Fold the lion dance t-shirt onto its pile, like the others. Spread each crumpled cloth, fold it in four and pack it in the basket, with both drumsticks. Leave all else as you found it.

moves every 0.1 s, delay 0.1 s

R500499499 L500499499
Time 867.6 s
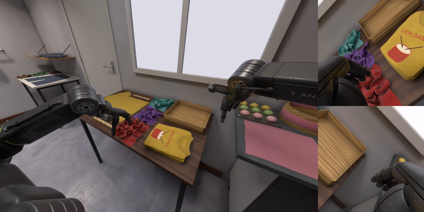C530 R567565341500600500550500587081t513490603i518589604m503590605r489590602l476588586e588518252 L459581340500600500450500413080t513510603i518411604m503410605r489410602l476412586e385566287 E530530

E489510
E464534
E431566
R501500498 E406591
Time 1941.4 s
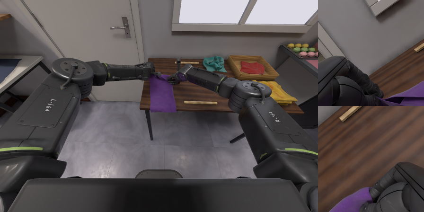C554 R517625396423553536564557552000t512531605i517542606m503541607r490538603l477540591e573570305 L490615401517589541500542409000t511465605i521459605m503459607r490462602l477460592e436555310 E500554

hold
R500499499
hold
hold
hold
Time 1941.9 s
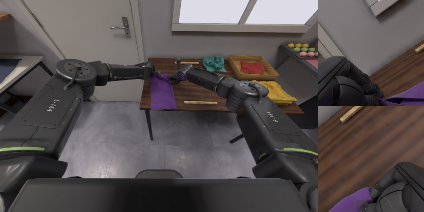C554 R517625398423553536564557552000t512531605i517542606m503541607r490538603l477540592e572571305 L491615403517589542500542409000t511465605i521459605m503459607r490462602l477460592e437555310 E500554

hold
R499493495e502494501 L499494495501501500500
R499487491501498500500 L498487491
R499480487503497500500 L498480486502501500500
R499475483503496500500 L498475483502500499500
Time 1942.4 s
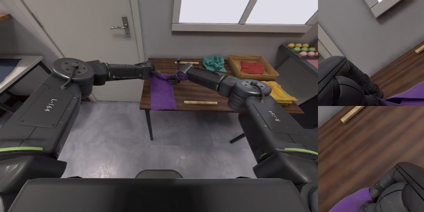C554 R517623397423553536564556553000t512531605i517542606m503541607r490538603l477540591e573569305 L490613402518589542499543410000t511465605i521459605m503459607r490462602l477460592e436554310 E500554

R499472480504496501500 L498472480503500499500
R498469478504496501500 L498469478
R498467476503496501500 L498467476503500500500
R498465474503497500500 L498465473
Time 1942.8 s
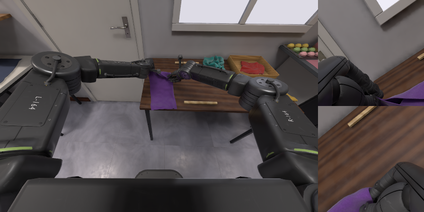C554 R517616392422551536562555557000t512531605i517542606m503541607r490538603l477540591e580565303 L490606397518588544499545411000t511465605i521459605m503459607r490462602l477460592e429549309 E500554

R498464471e523482491 L498464470
R498464468e522480491 L498463468
R498463465500499500500 L498463466
R498463463 L497464464e482472488
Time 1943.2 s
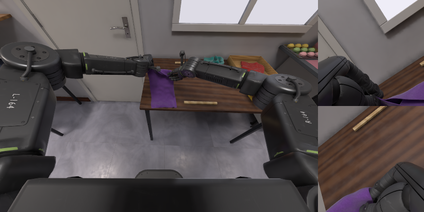C554 R516605383421550535560553560000t512532605i517542606m503541607r490538603l477540591e588561300 L489594388518587546500547412000t511465605i521459605m503459607r490462602l477460592e422543307 E500554

R498462461 L498464461
R498463460 L498464459
R498464458 L498464458
R498465458 L498465457e483475484
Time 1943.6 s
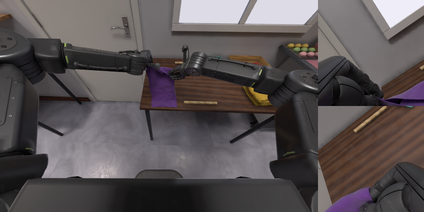C554 R516595374421550535560553560000t512532605i517542606m503541607r490538603l477540591e595555297 L489584378518587547499547412000t511465605i521459605m503459607r490462602l477460592e416534303 E500554

R498466457 L498466456e485475484
R498466457 L498467456e486476483
R498467456e513482488 L498468456e487477483
R498469456e512483489 L498470456e488479483
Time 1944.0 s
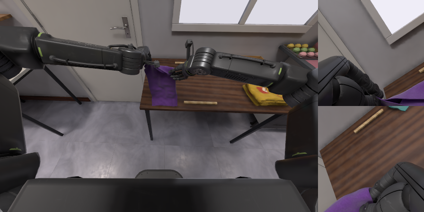C554 R515583360421550535560553560000t512532605i517542606m503541607r490538603l477540591e600551293 L488573364518587547499547412000t511465605i521459605m503459607r490462602l477460592e411527298 E500554

R498474457e511485489 L498475457e489483485
R498482458e510490490 L499482458e491486487
R499494459e509496491 L499494459e493492491
R499506462e508502492 L499505462e495496495
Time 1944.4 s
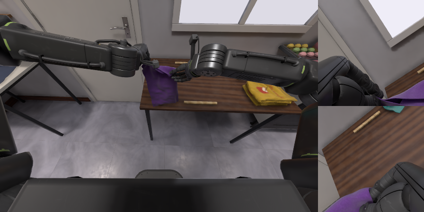C554 R515576347421550535560553560000t512532605i517542606m503541607r490538603l477540592e604546290 L487565351518587547499548412000t511465605i521459605m503459607r490462602l477460592e407521293 E500554

R499515472 L500515472
R499522483 L500522483
R499525492 L500526492
R499526497 L500526497
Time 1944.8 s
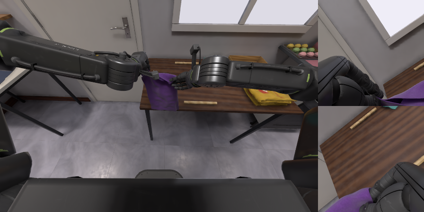C554 R515579339421550535560553560000t512532605i517542606m503541607r490538603l477540591e606547288 L487569344518587547499547412000t511465605i521459605m503459607r490462602l477460592e406521293 E500554

R500519498 L500519498
R500511498 L500511498
hold
hold
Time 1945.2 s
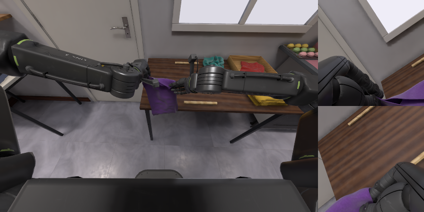C554 R514586338421550534560553560000t512532605i517542606m503541607r490538603l477540591e606551288 L487575343518587546499547412000t511465605i521459605m503459607r490462602l477460592e407525295 E500554

hold
hold
hold
R500499504 L500500504
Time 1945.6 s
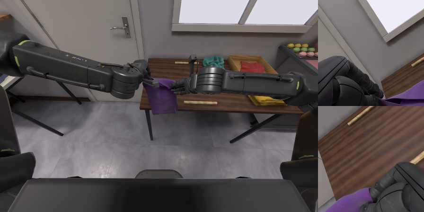C554 R514586339421550534560553560000t512532605i517542606m503541607r490538603l477540592e606551288 L487576343518587546499547412000t511465605i521459605m503459607r490462602l477460592e407525295 E500554

R500499510499501500500 L500500510499500500500
R500500516498502500500 L501500516e504499502
R500502520498503500500 L501501520
R500503522 L501501523499500500500
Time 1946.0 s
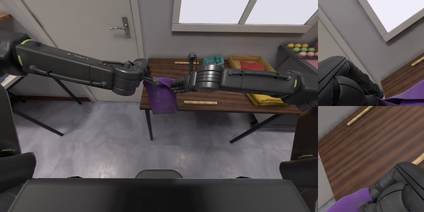C554 R514586342421551534560554558000t512532605i517542606m503541607r490538603l477540591e605551289 L488576346518587545499546411000t511465605i521459605m503459607r490462602l477460592e407525295 E500554

R500504523499502500500e493499507 L501503524
R500507525 L501506525
R501510526 L501510525
R501516526 L501515526
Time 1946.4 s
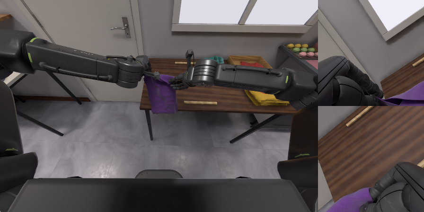C554 R515588349422551535561555557000t512531605i517542606m503541607r490538603l477540592e603551291 L488578354518588544499545411000t511465605i521459605m503459607r490462602l477460592e409526296 E500554

R501519526 L501519526
R501523526 L500523526e510515510
R501524525 L501525525
R502526523e489511508 L501526524
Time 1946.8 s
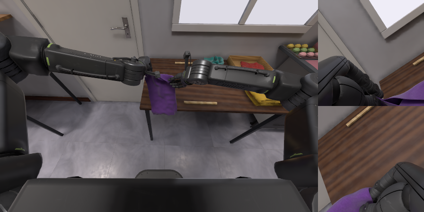C554 R515594357422551535561555556000t512531605i517542606m503541607r490538603l477540591e600554293 L488584362518588544499545411000t511465605i521459605m503459607r490462602l477460592e411530299 E500554

R502527522 L501526523
R502527521 L501527521
R502528520 L501527520
R502528519 L501528519
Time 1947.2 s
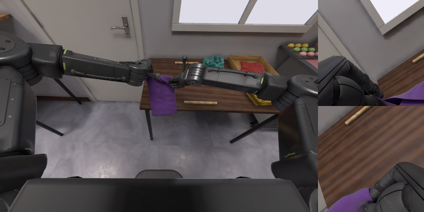C554 R515602365422551535561555556000t512531605i517542606m503541607r490538603l477540592e598557295 L489591369518588544499545411000t511465605i521459605m503459607r490462602l477460592e414535302 E500554

R502527518 L502527518e512520509
R502525517 L502526517e512518508
R503524516 L502524516e514516508
R503522514 L502522514
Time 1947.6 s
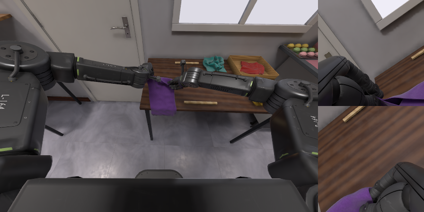C554 R516611370422551535561555556000t512531605i517542606m503541607r490538603l477540592e595562296 L490600375518588544499545411000t511465605i521459605m503459607r490462602l477460592e418541305 E500554

R503520513 L502520512
R502518510 L502518510
R502515509 L501515509
R501510505 L501510506
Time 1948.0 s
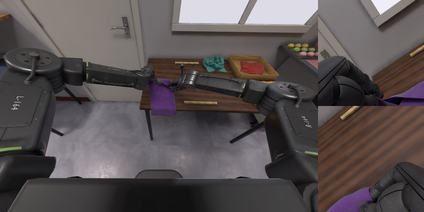C554 R517617374422551535561555557000t512531605i517542606m503541607r490538603l477540591e592565297 L490606379518588544499545411000t511465605i520459605m503459607r490462602l477460592e421546307 E500554

hold
hold
hold
hold
hold
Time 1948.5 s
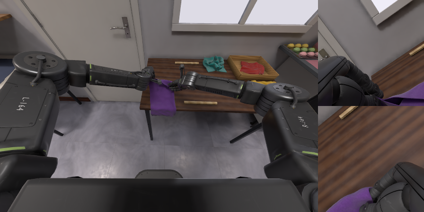C554 R517619376422551535562555556000t512531605i517542606m503541607r490538603l477540592e591566298 L491608380518588544499545411000t511465605i520459605m503459607r490462602l477460592e422548307 E500554

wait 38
R500500500 L499500499
R500501503 L499501502
R500502506499501500500 L499502507
R500504510e490499506 L500504512
R500505513 L500505516499500500500
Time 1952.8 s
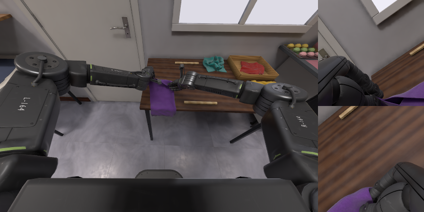C554 R517620377422551535562555556000t512531605i517542606m503541607r490538603l477540591e590567298 L491609382518588544499545411000t511465605i520459605m503459607r490462602l477460592e422548307 E500554

R500506516499501500500 L500506518
R500506518499502500500 L500506520
R500506519499502500500 L500506521499500500500e517506505
R500507519499502499500 L499507521e517507505
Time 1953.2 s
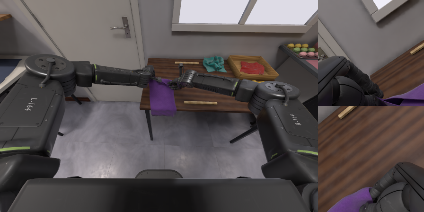C554 R517622382422552536562556555000t512531605i517542606m503541607r490538603l477540591e587567300 L491611387518588543499544410000t511465605i520459605m503459607r490462602l477460592e425550308 E500554

R500507518499502499500 L499507520e518506505
R500506516 L499506519499499500500e517509503
R500505514499502500500 L500505517e515507502
R500504512499501500500 L500504514
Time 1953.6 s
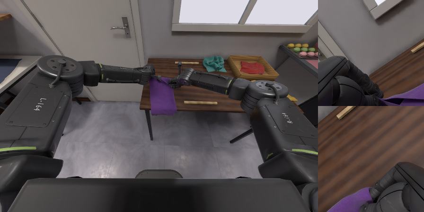C554 R517624388423553536563556553000t512531605i517542606m503541607r490538603l477540591e582568302 L491614394518589542499543410000t511465605i520459605m503459607r490462602l477460592e430552309 E500554

R500503508 L500502509
hold
hold
hold
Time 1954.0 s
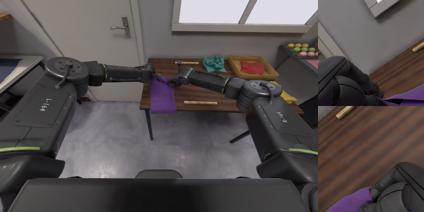C554 R517625391423553536564557552000t512531605i517542606m503541607r490538603l477540591e579568303 L491615397518589542500542409000t511465605i521459605m503459607r490462602l477460592e433553310 E500554

hold
hold
hold
hold
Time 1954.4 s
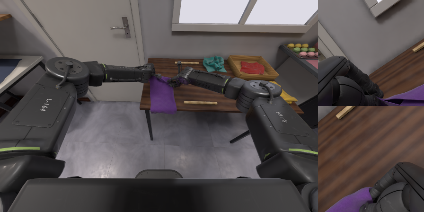C554 R517625391423553536564557552000t512531605i517542606m503541607r490538603l477540592e579568303 L491615397518589542500543410000t511465605i521459605m503459607r490462602l477460592e433554310 E500554

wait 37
R500499501 L500499501
R500499503 L500500503
R500499505 L500500506
R499499506 L500500506500501500500
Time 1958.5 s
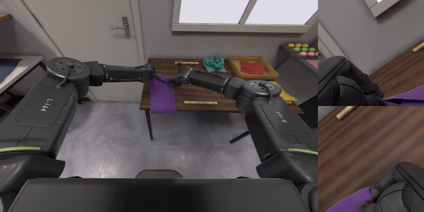C554 R518625391423553536564557552000t512531605i517542606m503541607r490538603l477540591e578568304 L491615398518589542500543410000t511465605i521459605m503459607r490462602l477460592e433554310 E500554

L500499505
hold
L500498500500500500500
hold
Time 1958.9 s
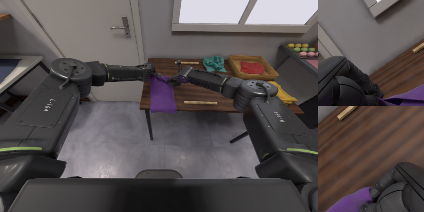C554 R517625393423553536564557552000t512531605i517542606m503541607r490538603l477540591e577569304 L491615400518589542499542409000t511465605i521459605m503459607r490462602l477460592e435554310 E500554

hold
hold
hold
R501498494 L499498493
R501496489 L500497488
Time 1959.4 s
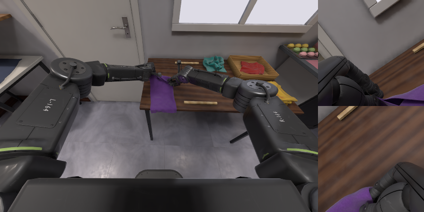C554 R517625393423553536564557552000t512531605i517542606m503541607r490538603l477540592e576569304 L491615400518589541499542409000t511465605i521459605m503459607r490462602l477460592e435554310 E500554

R502495483 L500496481
R501494480e515494495 L501496477
R502494476 L501496472
R502495474500500499500 L501496470
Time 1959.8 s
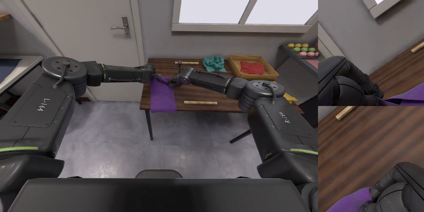C554 R518624389423553537564557552000t512531605i517542606m503541607r490538603l477540591e580568303 L491614395518589542499543410000t511465605i521459605m503459607r490462602l477460592e432553310 E500554

R503495472 L502497467501500500500e488492497
R503496469 L503497465502500500500
R504496468501499499500 L503498463503500500500
R504497466501499498500 L503500461503500500500
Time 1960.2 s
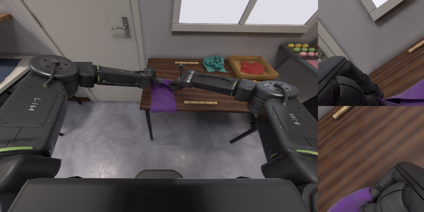C554 R519623381424554537565556552000t512531605i517542606m503541607r490538603l477540591e586566300 L492613385518589543499544410000t511465605i521459605m503459607r490462602l477460592e427551309 E500554

R504498466501498497500 L503503460503500500500
R503501465501498496500 L503507460503500500500e491506498
R502503465502497496500 L503510460503500500500e494508498
R502506466503496495500e515510487 L503513462504500500500e496510499
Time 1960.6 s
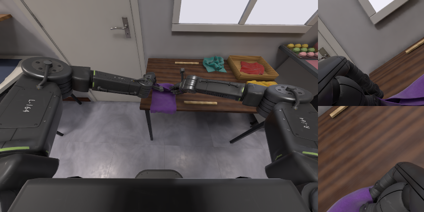C554 R520623370425556536566553553000t512531605i517542605m503541607r490538603l477540591e593567297 L493614374518587546499547412000t511465605i520459605m503459607r490462602l477460592e422552307 E500554

R502508467503496495500e514516486 L502516464504500500500e498513499
R502509469503496494500e512520485 L502517467504500500500
R502510471504495495500e510519486 L502519470503500500500
R501510474504495495500e509519486 L502519473503500500500
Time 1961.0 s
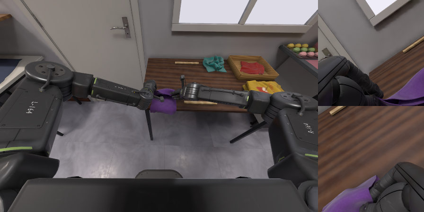C554 R521625361427559535566548558000t512531605i517542605m503541607r490538603l477540592e597570292 L493618363518585550499551414000t511465605i520459605m503459607r490462602l477460592e421555307 E500554

R502512476504495496500e508519486 L501521475503500500500
R501512479504495496500e507517487 L501521478
R502512481503495496500 L501520482502500500500e502521498
R501510485503496497500 L501517485502500500500e500521497
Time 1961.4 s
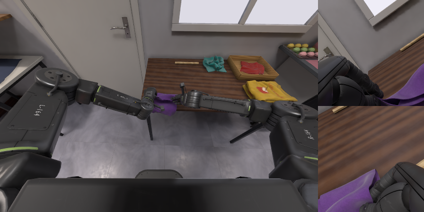C554 R521629354428561534565542563000t512531605i517542605m503541607r490538603l477540591e600576288 L494624356518583552500553415000t511465605i520459605m503459607r490462602l477460592e422560307 E500554

R500508489502497498500 L500512489
hold
hold
hold
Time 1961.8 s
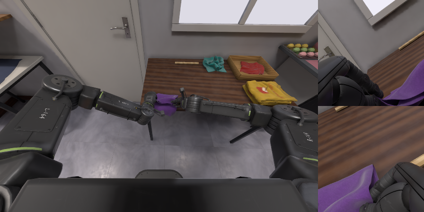C554 R522632351428562533564539566000t512531605i517542605m503541607r490538603l477540591e601578286 L494628353517583553500554416000t511465605i520459605m503459607r490462602l477460592e422565306 E500554

L500500499
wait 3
R500492501500500502500 L500492502
R500486503499501505500 L500484505499500500500
R500478506499502507500 L500475508
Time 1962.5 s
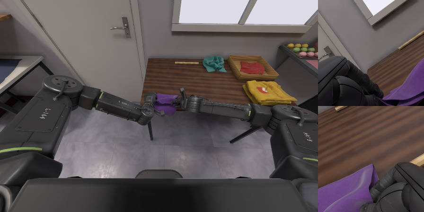C554 R522631351428561533564540566000t512531605i517542605m503541607r490538603l477540591e601578286 L494628353518583553500554416000t511465605i520459605m503459607r490462602l477460592e422565306 E500554

R501473507498502509500 L500470509498500500500
R501469508498503510500 L500465511498500500500e494473501
R501465509498503510500 L501461511498500500500
R501462508498503509500 L501457511498500500500
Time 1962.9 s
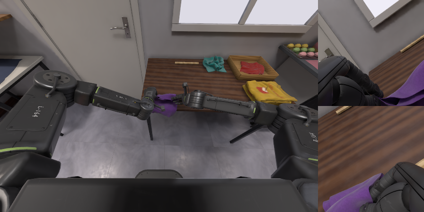C554 R522624353424556533562546564000t512531605i517542606m503541607r490538603l477540591e603575285 L494620356517584552500553415000t511465605i520459605m503459607r490462602l477460592e420560306 E500554

R501459507498502508500e506480502 L502454510498500500500e496469500
R501456504 L502451508e496467498
R502453502 L503449505e496466497
R504452500 L504446503499500500500e497467496
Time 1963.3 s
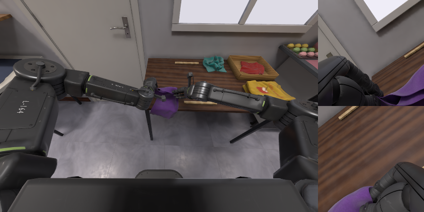C554 R522612356420550534559553561000t512532605i517542606m503541607r490538603l477540591e605570285 L495607359517585550499551414000t511465605i520459605m503459607r490462602l477460592e419551306 E500554

R506450499500500501500 L506445501e499468496
R508450498 L508444500e502469496
R511449499 L510444499e503467495
R512449499 L512444498e506468495
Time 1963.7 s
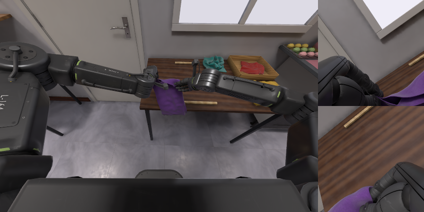C554 R523599356420549534559554561000t512532605i517542606m503541607r490538603l477540591e607563285 L496593360517585549499550413000t511465605i520459605m503459607r490462602l477460592e418540305 E500554

R513449499 L514444498e508469495
R514450499 L515446498e510470495
R513452498 L515447498e511472495
R514454497 L515449497e511474495
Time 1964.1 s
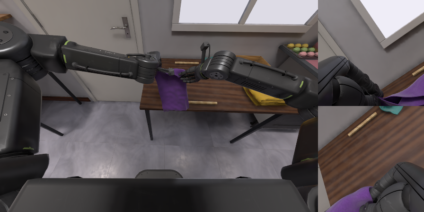C554 R528582356420549534558554561000t512532605i517542606m503541607r490538603l477540591e610556283 L500575360517585549499550413000t511465605i520459605m503459607r490462602l477460592e420531303 E500554

R513456495 L515451496e511476495
R513458493 L514454494e512473493
R513461491 L515457491e514467489
R512464490 L514461489e514467488
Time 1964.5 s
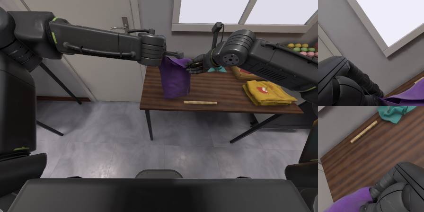C554 R531571355420548534558554561000t512532605i517542606m503541607r490538603l477540591e612550281 L504562360517585549499550413000t511465605i520459605m503459607r490462602l477460592e423523302 E500554

R511468489 L513465488e515467486
R510471490 L511469489e514470486
R509476491 L510474490e512475487
R506483493 L507481493
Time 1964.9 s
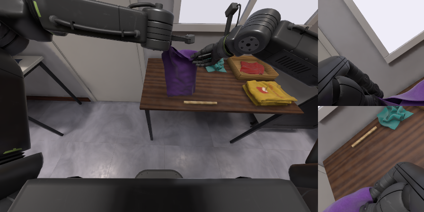C554 R536559352420548534558554561000t512532605i517542606m503541607r490538603l477540591e614547278 L509549357517585549499550413000t511465605i520459605m503459607r490462602l477460592e427513298 E500554

L503489495
hold
R499498499
hold
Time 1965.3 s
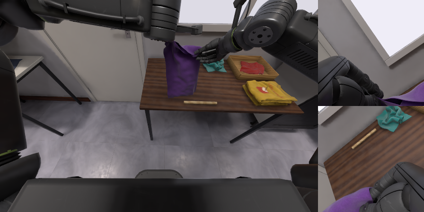C554 R537555351420548534558554561000t512532605i517542606m503541607r490538603l477540591e614545277 L511544355517585549499550413000t511465605i520459605m503459607r490462602l477460592e429508296 E500554

hold
hold
hold
hold
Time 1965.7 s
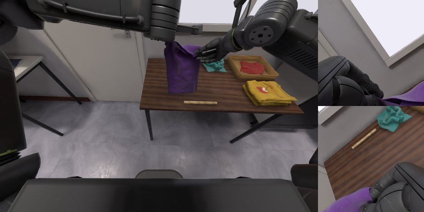C554 R537555351420548534558554561000t512532605i517542606m503541607r490538603l477540591e615545277 L511544355517585549499550413000t511465605i520459605m503459607r490462602l477460592e429508295 E500554

hold
hold
hold
B502496500
